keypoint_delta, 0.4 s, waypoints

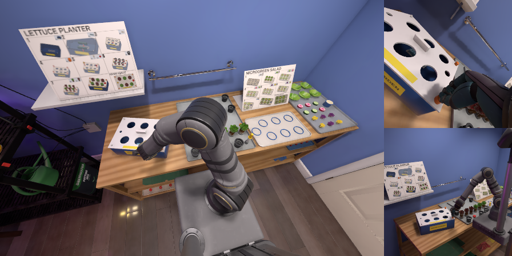R -173 639 326, -1 100 1, 11 -1 99, 0, tips 13 35 104, 20 39 105, 5 40 104. Base. Head -13 55. Camera 1522, 0 82 58, 100 0 0

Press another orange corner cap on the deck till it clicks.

R501481503502500498502501498t501507498i500499500m500499500 B500500500
